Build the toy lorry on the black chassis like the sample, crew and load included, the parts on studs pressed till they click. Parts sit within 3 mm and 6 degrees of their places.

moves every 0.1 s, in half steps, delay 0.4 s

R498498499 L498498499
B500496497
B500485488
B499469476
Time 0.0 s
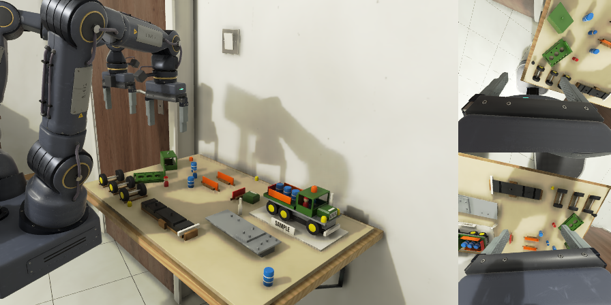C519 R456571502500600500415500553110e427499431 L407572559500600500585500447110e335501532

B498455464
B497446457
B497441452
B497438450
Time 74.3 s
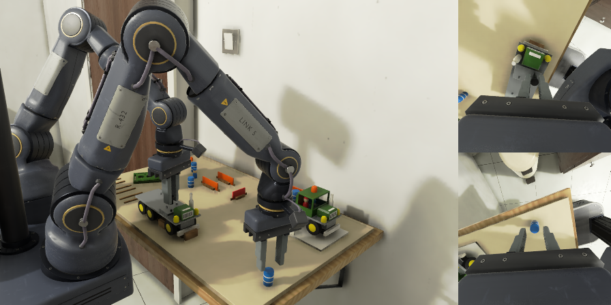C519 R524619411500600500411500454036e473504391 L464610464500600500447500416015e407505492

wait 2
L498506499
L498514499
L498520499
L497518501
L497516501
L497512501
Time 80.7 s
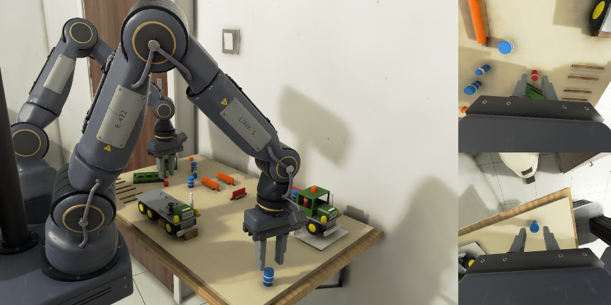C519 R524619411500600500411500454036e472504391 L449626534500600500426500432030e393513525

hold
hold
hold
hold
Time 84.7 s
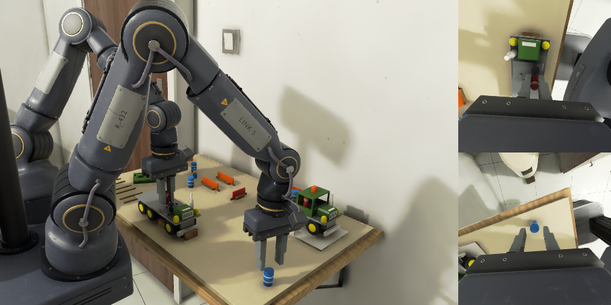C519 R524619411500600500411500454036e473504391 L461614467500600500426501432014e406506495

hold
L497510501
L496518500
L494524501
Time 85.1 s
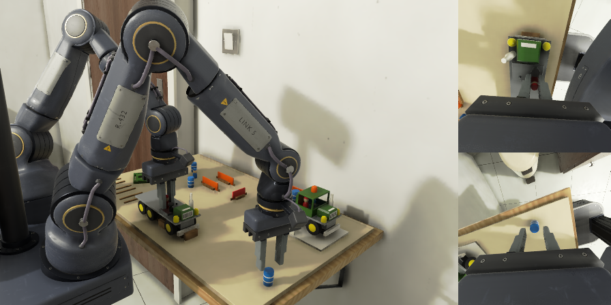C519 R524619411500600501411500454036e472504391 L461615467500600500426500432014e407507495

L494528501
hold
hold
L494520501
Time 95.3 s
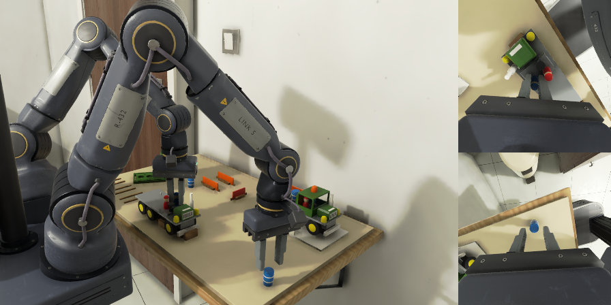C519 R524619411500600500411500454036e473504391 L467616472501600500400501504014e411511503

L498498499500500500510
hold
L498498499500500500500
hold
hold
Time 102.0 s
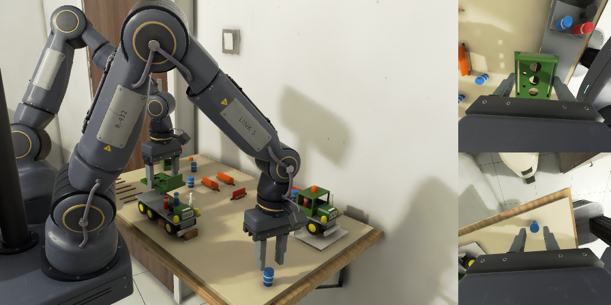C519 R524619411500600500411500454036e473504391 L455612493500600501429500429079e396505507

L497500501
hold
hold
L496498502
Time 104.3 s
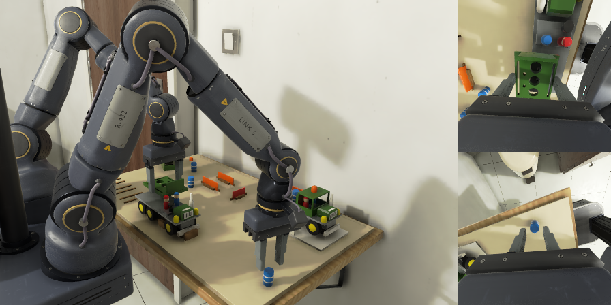C519 R524619411500600500411500454036e473504391 L455612488500600500425500434079e396504506

L498514499500500500500
L497516501
L497516501
L497512501
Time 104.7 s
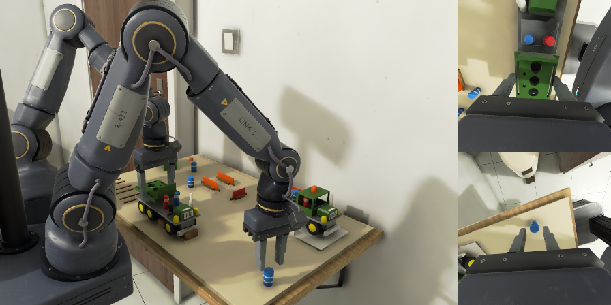C519 R524619411500600500411500454036e473504391 L451614484500600500426500433079e396504505

hold
hold
hold
L497510501
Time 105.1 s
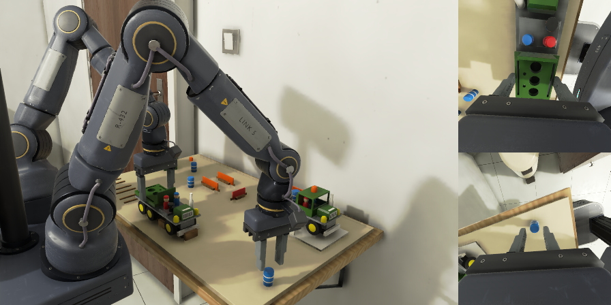C519 R524619411500600500411500454036e473504391 L451617484500600500426500433079e398505505

L496518500
L494524501
L493530500
hold
hold
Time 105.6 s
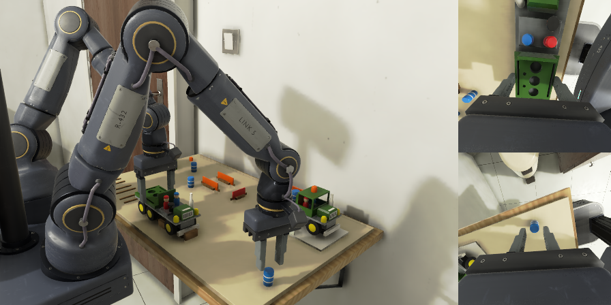C519 R524619411500600501411500454036e473504391 L451617484500600500426500433079e398505505

L496518500
L496510500
L497504501
L498500499502500501510
L498498499500500500509
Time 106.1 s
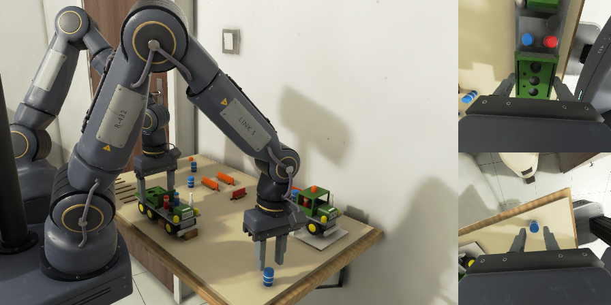C519 R524619411500600500411500454036e473504391 L451618484500600500426500433079e399505505

hold
hold
L497496501
L496478502
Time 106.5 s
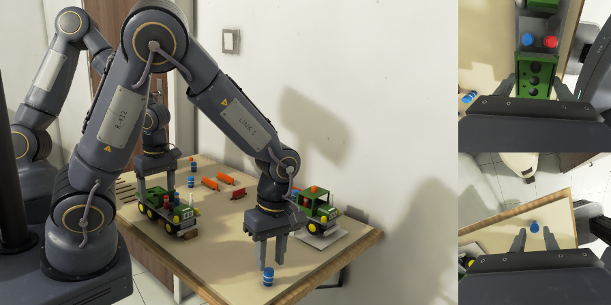C519 R524619411500600500411500454036e473504391 L451618484500600500426500433081e398505505

L496458510500496500500
L495454535500488500500
L494466565500476500503
L490482598500464500500
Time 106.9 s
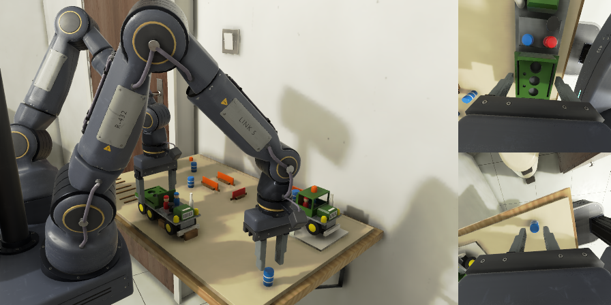C519 R524619411500600500411500454036e472504391 L451616484500600500426500433088e397504505

L490494619500458500500
L487498632502454501500
L486500633502452501500
L487500632501452498500
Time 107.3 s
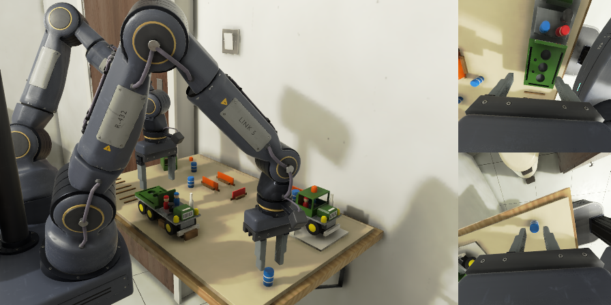C519 R524619411500600501411500454036e473504391 L450609496500600500437500423088e389502508

L488500630501454498500
L490500631500454500500
L489500633500452500500
L488504635500452500500e520526532
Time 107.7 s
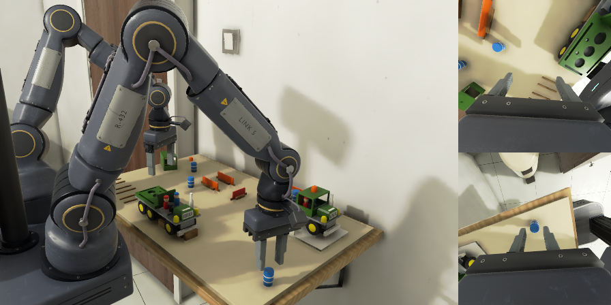C519 R524619411500600501411500454036e473504391 L448609524500600500466500406091e385504514

L488508630503454499500
L490514628502454501500
L488518623500456500500
L491516596501466498500
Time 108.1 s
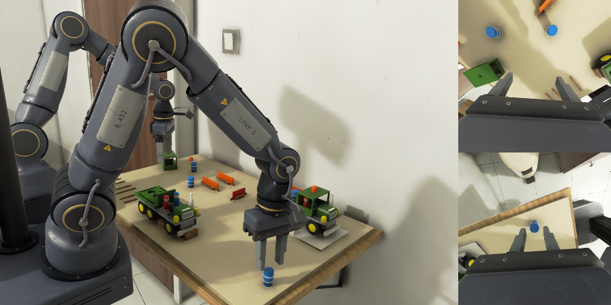C519 R524619411500600500411500454036e472504391 L446609551500600499499499400091e387508521

L493510564501476498500
L496502528503488499500
L497500508
hold
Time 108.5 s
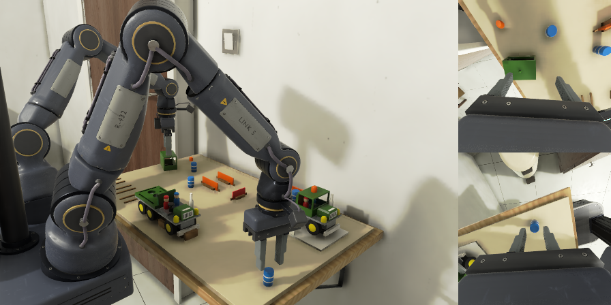C519 R524619411500600500411500454036e472504390 L444613576500600499529499404091e392517530

hold
hold
hold
hold
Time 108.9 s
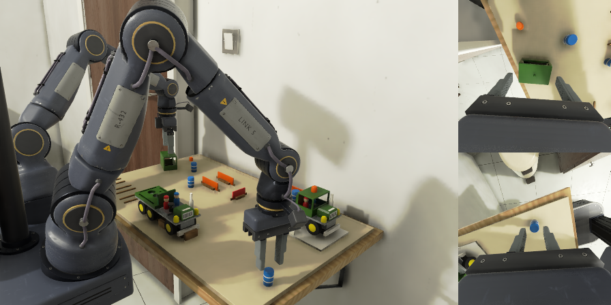C519 R524619411500600500411500454036e472504390 L444613579500600500534500406091e393518531

L501498498
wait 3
L497514501
L497530501498502499500
L498554499
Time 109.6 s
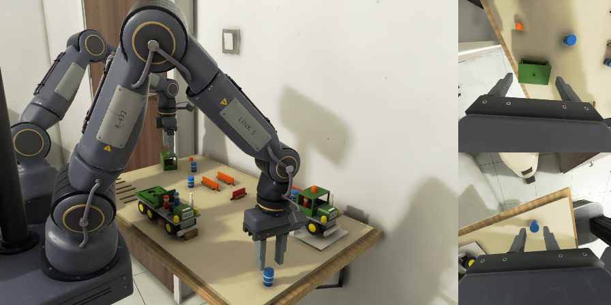C519 R524619411500600500411500454036e472504391 L444613579500600501534501406091e393518531

L498568499
L498562499
L497544501500500500460
L498520499500500500460
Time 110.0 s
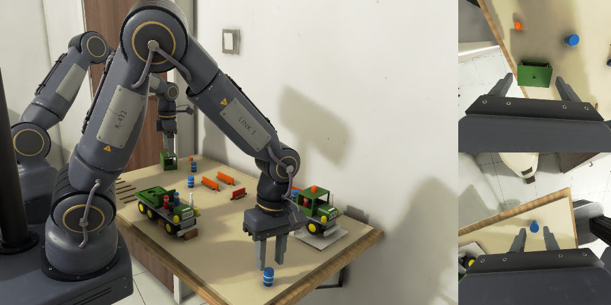C519 R524619411500600500411500454036e472504390 L444619579500600500533500406091e395521533

L498506499500500500460
L498498499501500498460
L498498499501500498490
L498498499500500500490
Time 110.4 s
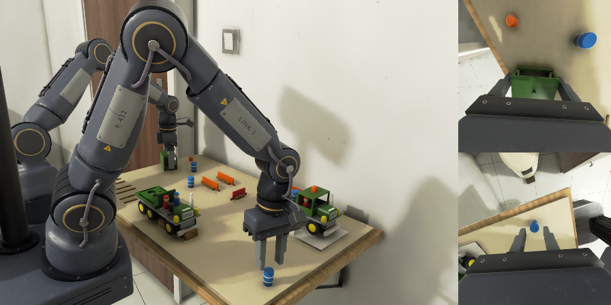C519 R524619411500600500411500454036e472504390 L444629579500600499533499406084e397525536

L498496499500500500490
L500488493500502500500
L503474481500506500500
L510456447500516500500
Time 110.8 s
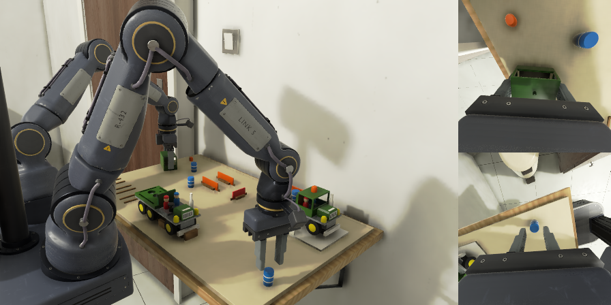C519 R524619411500600500411500454036e472504390 L444629579500600500533500406075e397525536

L515440413500526500500
L520430387502534501500
L522426372500538500500
L522430372499538502500
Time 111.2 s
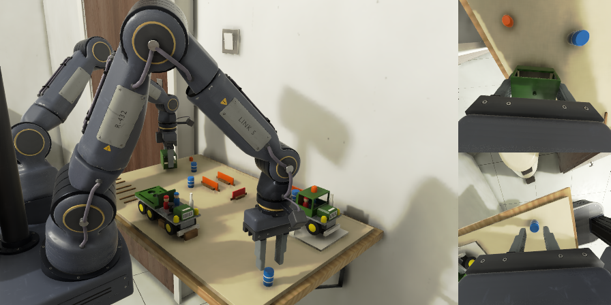C519 R524619411500600500411500454036e472504390 L446623572500600500526500403075e396521533

L523430370499540502500
L523436370500540500500
L522446369498540499500
L522466369497540501500
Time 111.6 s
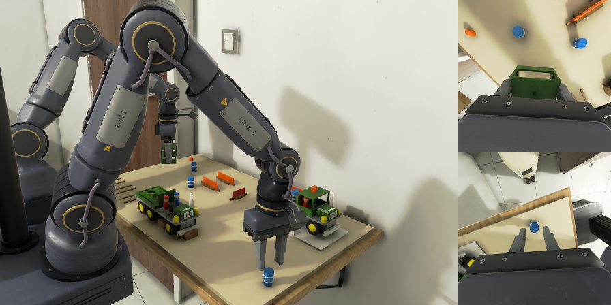C519 R524619411500600500411500454036e472504391 L450610550500600500503500400075e390509520

L522484372499538502500
L523494370500540500500
L522498372498538499500
L522500372498538499500
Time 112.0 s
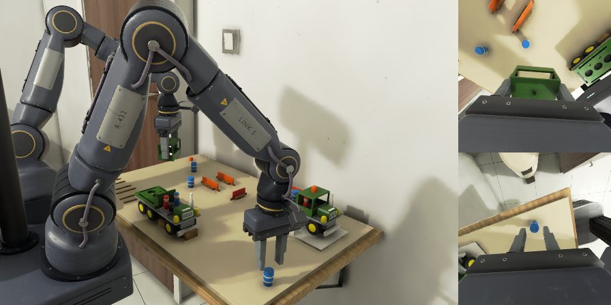C519 R524619411500600500411500454036e472504391 L456599519500600500471500404075e387503511

L523500367498540499500
L522502372500540500500
L521508381500536500500
L517522406498528499500
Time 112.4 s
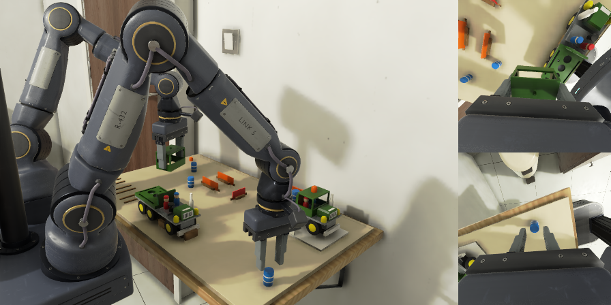C519 R524619411500600500411500454036e472504391 L460598496500600500448500414075e392502505

L508532439498520499500
L502524471
hold
hold
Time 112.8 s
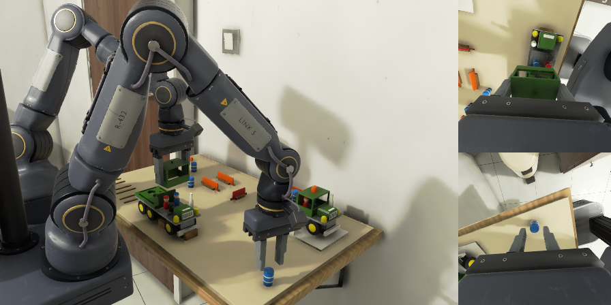C519 R524619411500600500411500454036e472504391 L465602470500600500427500431075e401504498

hold
hold
hold
L496498502
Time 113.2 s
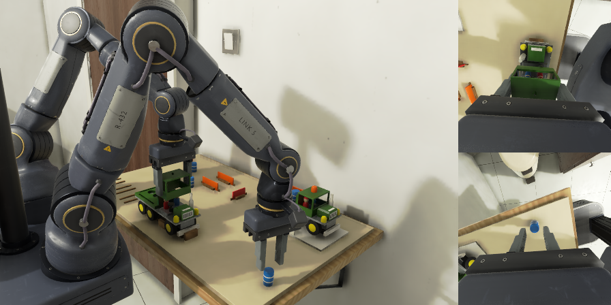C519 R524619411500600500411500454036e472504391 L465604468500600500426500433075e404505496

hold
hold
hold
hold
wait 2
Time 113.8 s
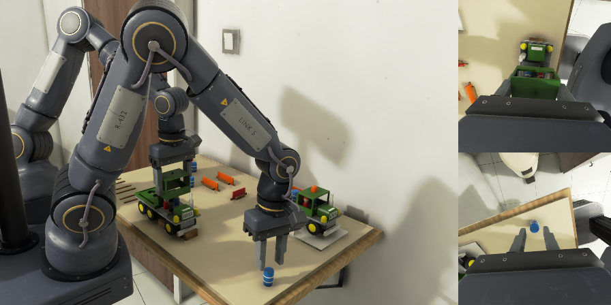C519 R524619411500600500411500454036e472504391 L465604468500600500426500433075e404505496

L498516499
L498532499
L497542501498502499500
L497536501
L497530501500500500500
L497522501
L497516501
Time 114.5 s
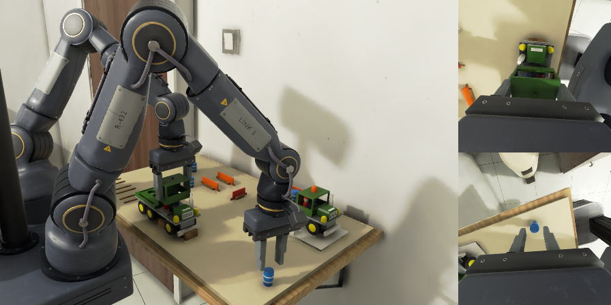C519 R524619411500600501411500454036e472504391 L465609468500600500425500434075e407507496

L497512501
hold
L497502501
hold
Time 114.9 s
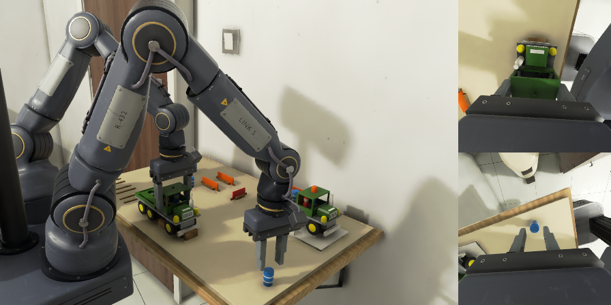C519 R524619411500600500411500454036e472504391 L465615468500600500425500434075e410508496

hold
L497510501
L496518500
L494526501
L494530501
L494530501
hold
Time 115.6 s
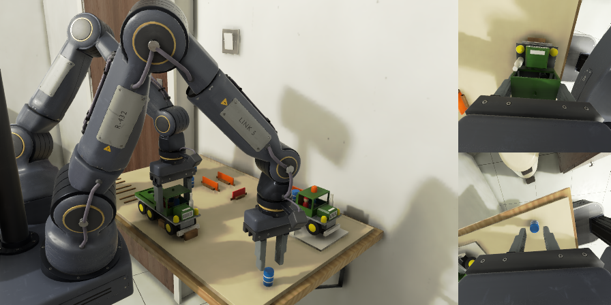C519 R524619411500600501411500454036e472504391 L465616468500600500425500434075e410509496

hold
L494520501
L494510501
L496504502
L497500501498500499510
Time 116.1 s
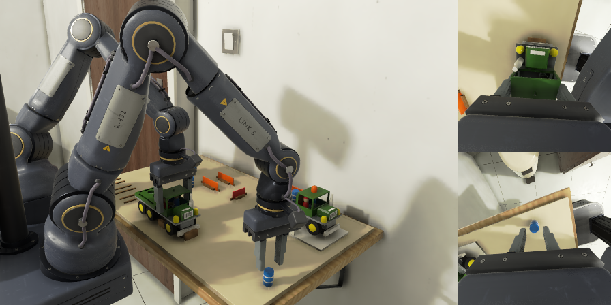C519 R524619411500600501411500454036e473504391 L465616468500600500425500433075e411509496

L497498501498500499509
hold
hold
hold
hold
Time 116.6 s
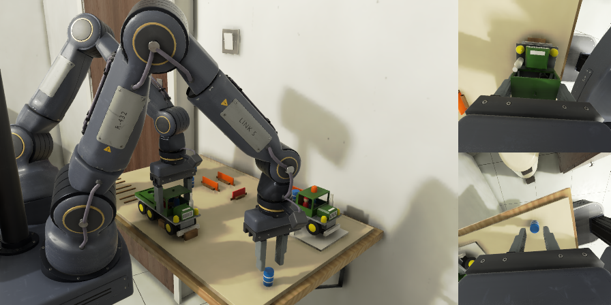C519 R524619411500600501411500454036e472505391 L465616468500600500425499433075e410509496

L498496499
L497478501
L497454501
L497424501
